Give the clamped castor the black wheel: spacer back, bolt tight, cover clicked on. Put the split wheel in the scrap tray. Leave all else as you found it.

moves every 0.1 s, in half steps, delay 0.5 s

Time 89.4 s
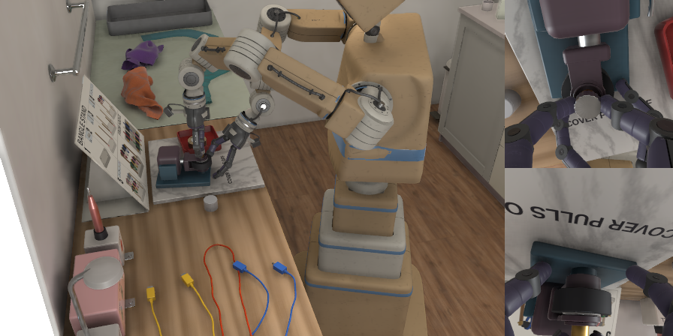C535 R462715563437574477536502407070t500457646i500543647e510635626 L455700562500600500516500599017t500516645i500482646e495614523

L502496498500532500500
hold
hold
L500496500500522500500e498506502
L500496500500540500500
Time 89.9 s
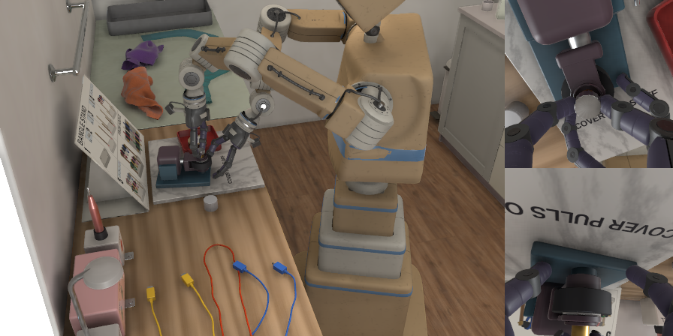C535 R462715563437574477536502407070t500456646i500543647e510635626 L455700562500600500531500595018t500516645i500482646e495614523

L500496500500532502500
hold
L502496500500504500500
hold
hold
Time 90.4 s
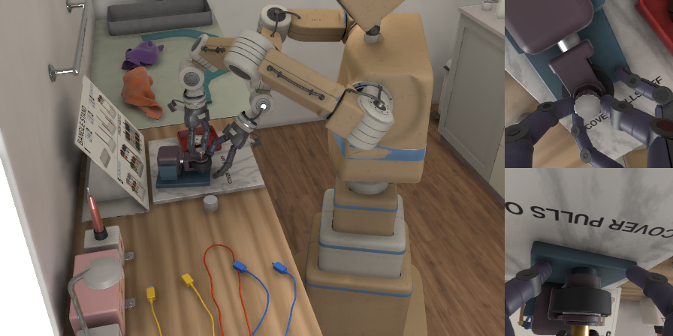C535 R462715563437574477536502407070t500456646i500543647e510635626 L455700562500600500548500588018t500516645i500482646e495614523

L502496500500522500500
L502496500500542500500
L502496500500534500500
Rt500499500 Lt500468482
hold
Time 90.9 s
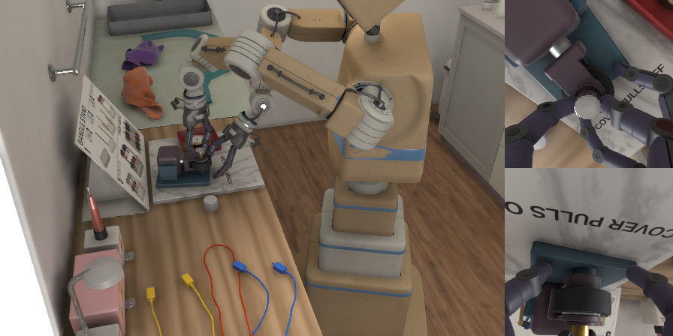C535 R462715563437574477536502407070t500456646i500543647e510635626 L455700562500600500557500582017t500516645i500482646e495614523

hold
L502496500500512502500
L502496500500524502500
L502496500500520500500
hold
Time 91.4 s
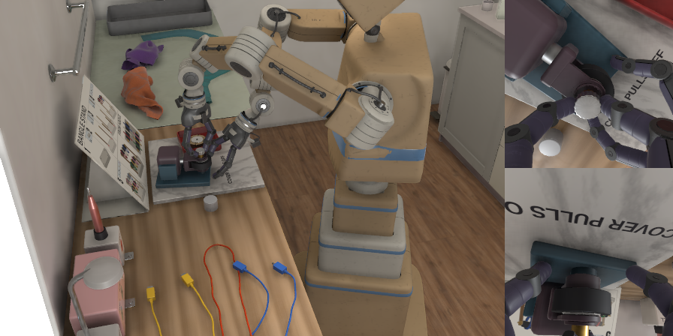C535 R462715563437574477536502407070t500456646i500543647e510635626 L455700562500600500572500569017t500516645i500482646e496613524

hold
L502496500500514500500
L502496500500524500500
L502496500500520500500
hold
